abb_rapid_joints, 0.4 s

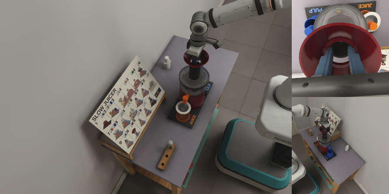R joints -11 14 104 0 62 13, 531 87 374, 0 -1 -100, 3 100 -1, 26. Torso joints 542. Camera 349 774 1177, 33 -43 -84, -89 -45 -12
MoveAbsJ [-10.6,14.4,103.8,-0.4,61.9,12.6], vmax, fine, tool0;
g_MoveTo 26.3;
Set_torso [541.6];

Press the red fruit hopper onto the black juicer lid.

MoveAbsJ [-10.7,14.9,104.6,-0.4,60.7,12.7], vmax, fine, tool0;
g_MoveTo 30.8;
